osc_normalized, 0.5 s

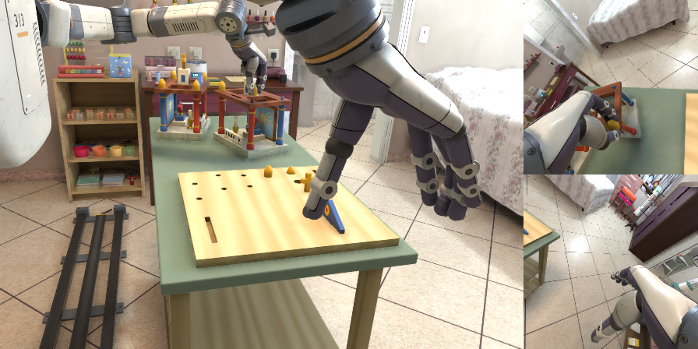R 484 -419 287, 0 0 -100, 100 0 0, 96, tips 15 -12 123, 21 106 124, 4 106 125, -13 107 122, -28 104 102. L 592 441 217, 0 0 -100, -71 -71 0, 15, tips 15 -31 125, 24 -58 126, 7 -63 125, -10 -40 62, -21 -39 56. Base. Camera 294 -704 439, 26 89 -38, 96 -26 5

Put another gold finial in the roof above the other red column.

[0.000, 0.000, 0.000, 0.000, 0.000, 0.000, -1.00, 0.000, 0.000, 0.000, 0.000, 0.000, 0.000, 0.000, 0.000, 0.000, 0.000, 0.000, 0.000, 0.000, 0.000, 0.000, 0.020, 0.145, -0.083, 0.000, 0.000, 0.000, 0.99, 0.000, 0.000, 0.000, 0.000, 0.000, 0.000, 0.000, 0.000, 0.000, 0.000, 0.000, 0.000, 0.000, 0.000, 0.000, 0.000, 0.000, 0.000]
